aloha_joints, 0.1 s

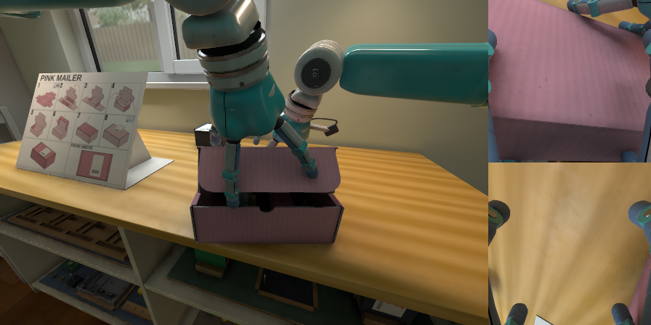R joints 69 33 -61 87 55 -72 -70, 581 -77 71, 41 20 -89, -68 72 -15, 117, tips 0 -65 123, 65 0 123, 0 65 124, -65 0 123. L joints 88 28 -76 116 57 -83 -103, 418 -20 137, 46 -20 -87, 74 -45 50, 126, tips 0 75 122, 75 0 122, 0 -75 122, -79 0 120. Torso joints 355. Base. Head 0 24. Camera 170 0 240, 91 0 -41, 0 -100 0
[1.541, 0.493, -1.326, 2.022, 0.991, -1.457, -1.796, 1.00, 0.000, 0.075, 0.122, 0.075, 0.000, 0.122, 0.000, -0.075, 0.122, -0.079, 0.000, 0.120, 1.204, 0.576, -1.058, 1.522, 0.961, -1.263, -1.215, 0.93, 0.000, -0.065, 0.123, 0.065, 0.000, 0.123, 0.000, 0.065, 0.124, -0.065, 0.000, 0.123, 0.355, 0.000, 0.000, 0.000, -0.001, 0.418]

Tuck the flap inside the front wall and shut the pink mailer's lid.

[1.532, 0.491, -1.311, 1.918, 1.082, -1.417, -1.898, 1.00, 0.000, 0.075, 0.122, 0.075, 0.000, 0.122, 0.000, -0.075, 0.122, -0.071, 0.000, 0.123, 1.203, 0.576, -1.058, 1.525, 0.958, -1.263, -1.207, 0.93, 0.000, -0.065, 0.124, 0.066, 0.000, 0.123, 0.000, 0.066, 0.123, -0.065, 0.000, 0.123, 0.355, 0.000, 0.000, 0.000, -0.002, 0.418]
